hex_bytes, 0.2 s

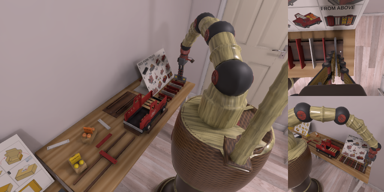R 343 717 1261, 0 100 0, 56 0 83, 4. Base. Camera 799, 1 60 80, 100 -1 0

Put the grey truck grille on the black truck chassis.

803626724800800800FFF800800800
